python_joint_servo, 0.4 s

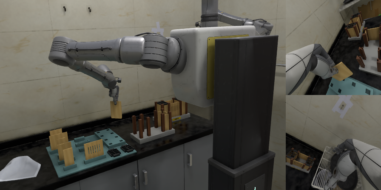R joints 58 88 -34 87 -99 76 -158, 634 -480 532, 0 0 -100, 99 -14 0, 104, tips 9 -10 133, 25 112 135, 7 113 135, -11 113 131. L joints 79 60 -101 109 49 -28 51, 668 151 255, 2 -1 -100, -75 66 -3, 0, tips 17 -44 134, 18 -57 136, 7 -49 68, -11 -46 60. Torso joints 798. Base. Camera -608 692 647, 84 -48 -25, -51 -86 -5
right.servo_j([1.009, 1.532, -0.589, 1.510, -1.725, 1.331, -2.754])
right.gripper.move(0.104)
right.move_thumb(0.009, -0.010, 0.133)
right.move_index(0.025, 0.112, 0.135)
right.move_middle(0.007, 0.113, 0.135)
right.move_ring(-0.011, 0.113, 0.131)
left.servo_j([1.383, 1.045, -1.765, 1.899, 0.851, -0.485, 0.885])
left.gripper.move(0.000)
left.move_thumb(0.017, -0.044, 0.134)
left.move_index(0.018, -0.057, 0.136)
left.move_middle(0.007, -0.049, 0.068)
left.move_ring(-0.011, -0.046, 0.060)
torso.move(0.798)
base.move(0.000, 0.000, 0.000)

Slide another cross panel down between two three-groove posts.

right.servo_j([1.012, 1.533, -0.588, 1.507, -1.723, 1.334, -2.756])
left.servo_j([1.636, 0.852, -1.948, 1.885, 1.221, -0.271, 0.496])
left.move_thumb(0.020, -0.071, 0.121)
left.move_index(0.023, -0.030, 0.122)
left.move_middle(0.007, -0.048, 0.068)
left.move_ring(-0.011, -0.045, 0.061)
torso.move(0.796)
